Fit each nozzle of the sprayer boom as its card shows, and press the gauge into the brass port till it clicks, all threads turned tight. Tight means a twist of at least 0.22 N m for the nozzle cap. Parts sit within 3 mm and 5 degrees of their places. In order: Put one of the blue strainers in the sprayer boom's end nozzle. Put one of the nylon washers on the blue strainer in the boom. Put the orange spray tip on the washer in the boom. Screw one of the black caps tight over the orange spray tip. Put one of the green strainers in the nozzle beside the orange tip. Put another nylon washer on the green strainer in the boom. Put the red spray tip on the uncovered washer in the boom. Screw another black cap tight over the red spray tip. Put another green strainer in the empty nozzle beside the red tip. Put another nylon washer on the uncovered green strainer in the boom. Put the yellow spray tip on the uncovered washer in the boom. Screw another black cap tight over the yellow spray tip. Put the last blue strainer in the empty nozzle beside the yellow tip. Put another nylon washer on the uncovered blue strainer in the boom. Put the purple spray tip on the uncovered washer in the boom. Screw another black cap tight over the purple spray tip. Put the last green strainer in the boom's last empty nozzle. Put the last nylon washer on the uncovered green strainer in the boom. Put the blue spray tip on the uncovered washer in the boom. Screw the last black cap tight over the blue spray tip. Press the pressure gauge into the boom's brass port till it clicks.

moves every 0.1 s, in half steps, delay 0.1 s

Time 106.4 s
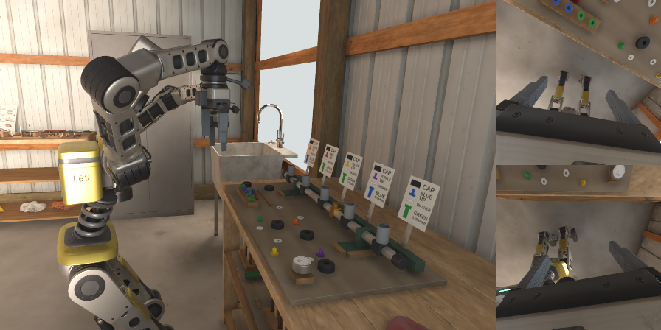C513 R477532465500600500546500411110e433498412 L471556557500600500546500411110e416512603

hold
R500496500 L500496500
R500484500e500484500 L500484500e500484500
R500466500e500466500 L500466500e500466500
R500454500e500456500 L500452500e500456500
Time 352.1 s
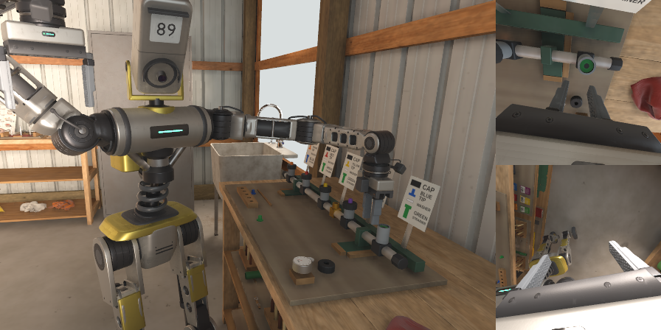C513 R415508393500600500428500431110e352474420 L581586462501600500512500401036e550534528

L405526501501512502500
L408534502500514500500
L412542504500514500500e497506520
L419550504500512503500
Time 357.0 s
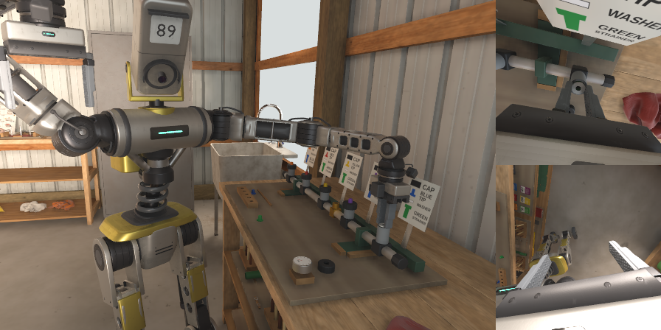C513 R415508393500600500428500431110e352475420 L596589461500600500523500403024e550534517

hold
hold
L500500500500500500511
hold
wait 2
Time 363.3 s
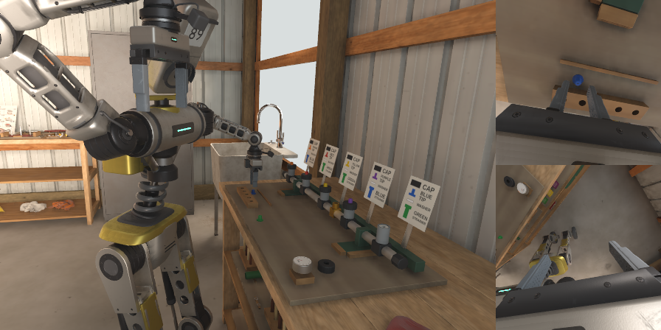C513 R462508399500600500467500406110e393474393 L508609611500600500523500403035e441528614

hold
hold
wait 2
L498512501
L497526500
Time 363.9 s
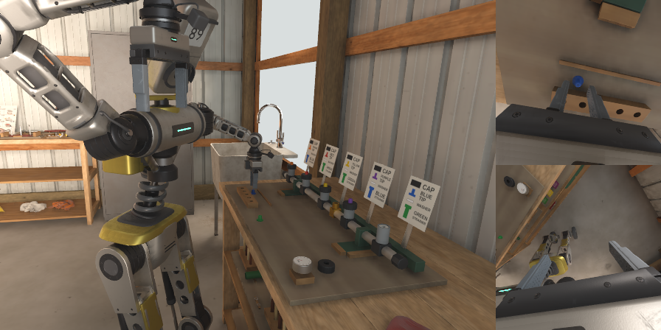C513 R462508399500600500467500406110e393474393 L507610611500600500523500403035e441528614

L498528501
L498522501
L500514500
L500508500
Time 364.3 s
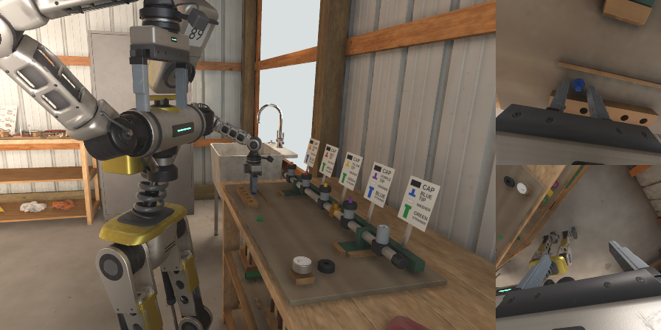C513 R462508399500600500467500406110e393474393 L507616611500600500523500403035e443528615

Le497506500
hold
hold
hold
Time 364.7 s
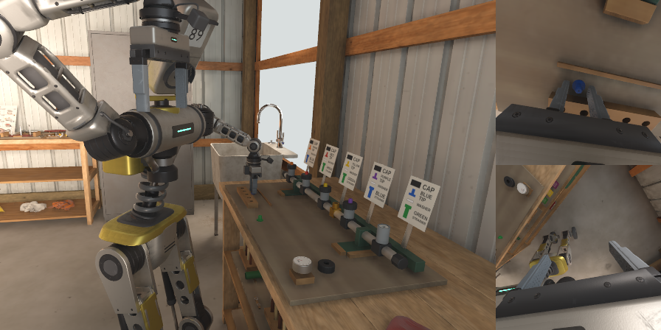C513 R462508399500600500467500406110e393474393 L507616611500600500523500403035e442529614

L502500499500500500475
hold
hold
hold
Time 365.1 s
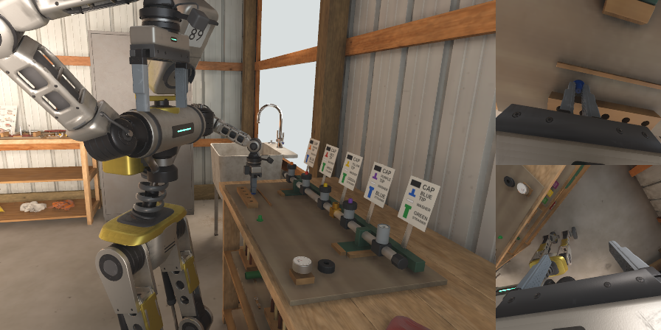C513 R462508399500600500467500406110e393474393 L507616611500600500523500403013e443529614

L500498500
L500482500500500500497
L500462500500500500497
L505438494500494500497
L513422484500490500505e488494496
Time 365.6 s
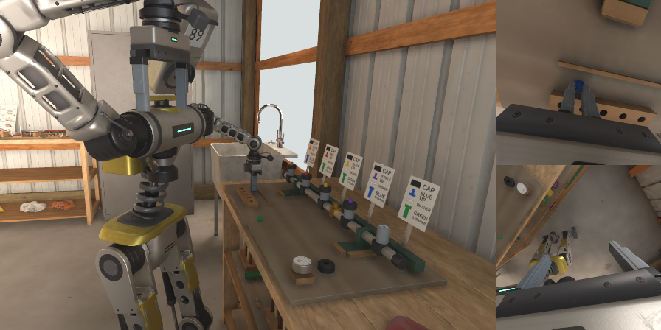C513 R462508399500600500467500406110e393474393 L507611611500600500524500403013e440527614

L529420465500488500500e510502500
L545428446500488500500
L555440432501488502500
L560450425500488500500
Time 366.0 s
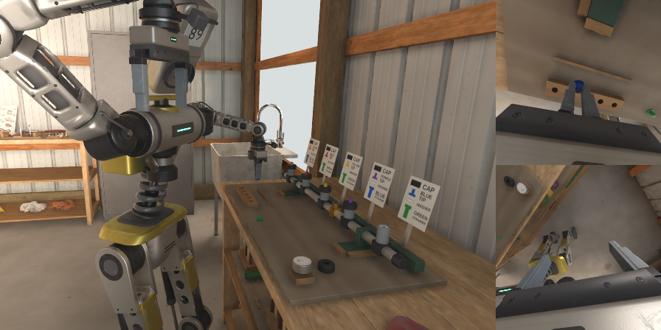C513 R462508399500600500467500406110e393474393 L514594602500600500532500405013e446527615

L563460423500488500500
L563466423500488500500
L565470422500486500500
L566472421499486498500
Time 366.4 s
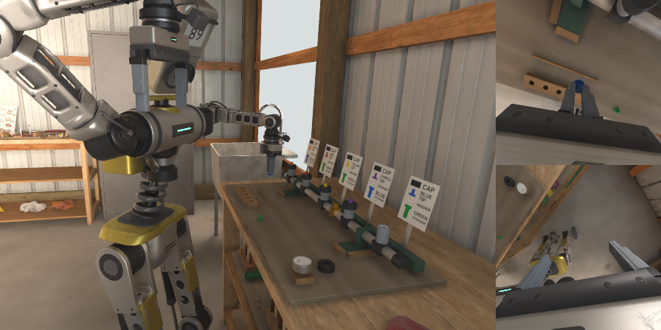C513 R462508399500600500467500406110e393474393 L528586585500600501541501409013e465527616

L567476418499488498500
L567480418500488500500
L567482418500488500500
L567484418500488500500
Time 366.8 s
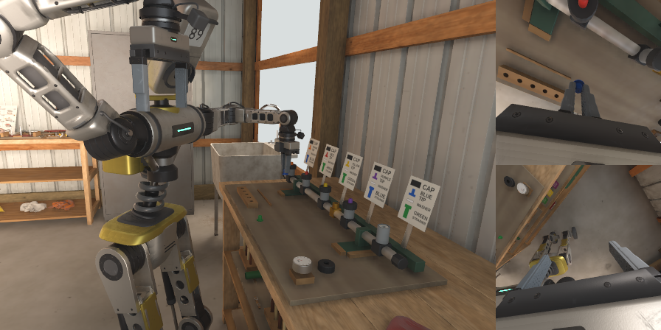C513 R462508399500600500467500406110e393474393 L542581568500600501549501413013e487528610

L565486419499488498500
Re498500501 L567490418499488498500e585494444
L567492418500488500500e582490436
L566494421500488500500
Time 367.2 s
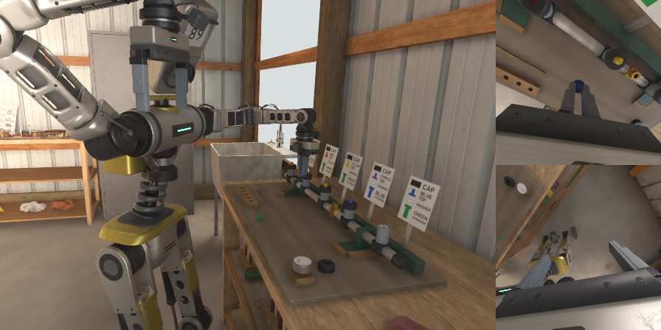C513 R462508399500600500467500406110e393474394 L556578550499600500557501418013e507528597

L556500431499488498500
L545504446499488498500
L528506468499492498500
L514506482500494497500
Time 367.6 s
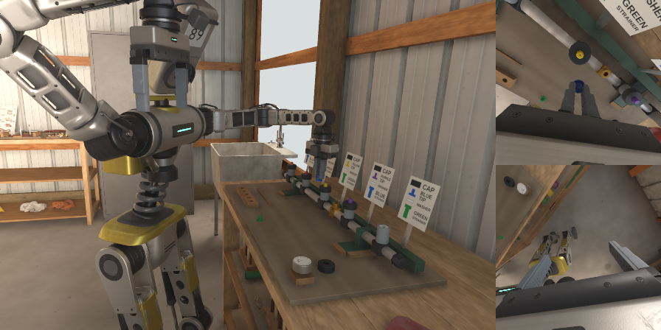C513 R462508399500600500467500406110e393474394 L568578536499600500564500423013e517528586

L505504494
L502502499500500500500
hold
hold
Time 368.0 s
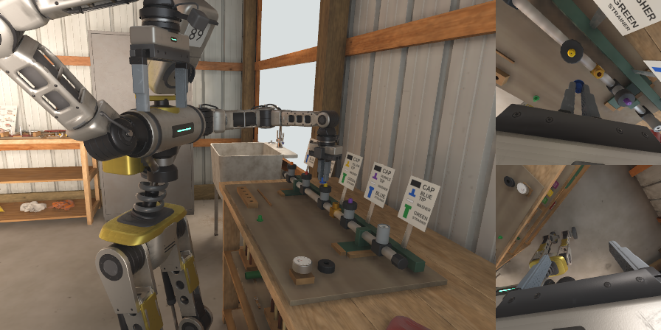C513 R462508399500600500467500406110e393474394 L569579535500600500565500424013e518528586

B500500499
B500500492
B500500479
L499500498 B500500463
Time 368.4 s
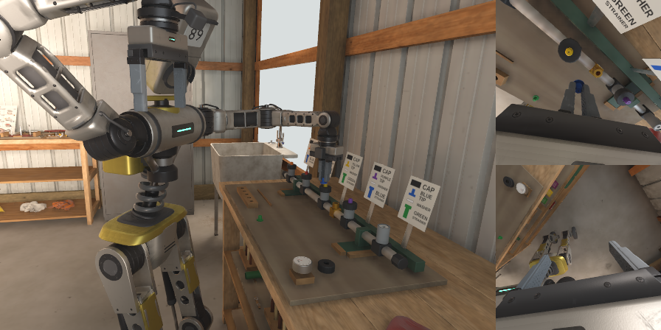C513 R460508398500600500465500406110e391474395 L570579531500600500563500422013e520528583

R499500498 L499500496 B500500449
B500500439
R497500500 B500500432
L500500500 B500500429
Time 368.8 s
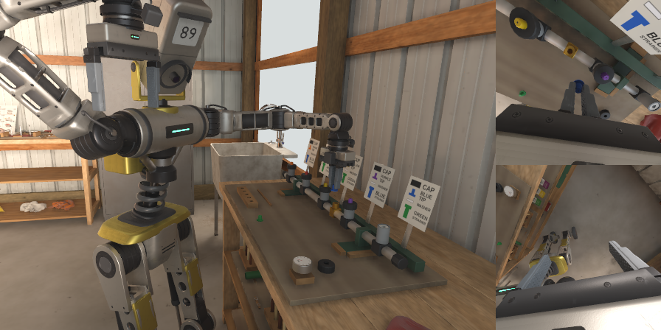C513 R442508393500600500449500414110e374474402 L574579505500600500549500413013e534528565

B500500429
B500500433
L500500500 B500500440
B500500451
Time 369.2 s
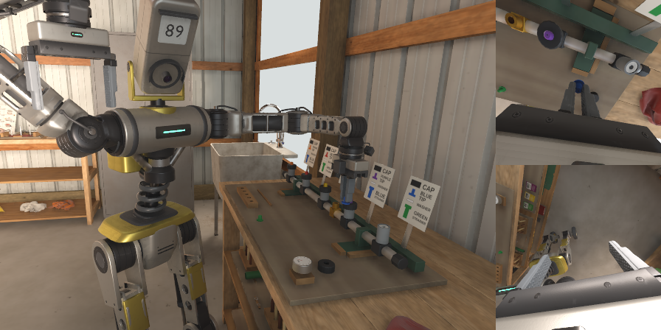C513 R422508393500600500433500426110e357475415 L574579476500600500530500405013e547528542

B500500464
L501500502 B500500479
R503500500 L502500503
L501500504
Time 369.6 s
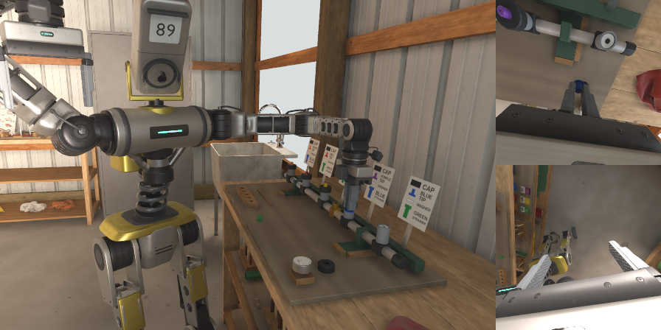C513 R414508393500600500427500431110e351474420 L572579465500600500523500403013e550528533

hold
hold
hold
L517492496
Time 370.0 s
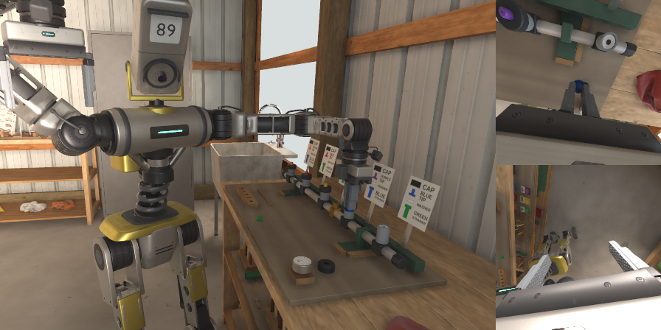C513 R415508393500600500428500431110e352474420 L572579466500600500523500403013e550528534

L540484491
L568486481
L585496479
L584508480
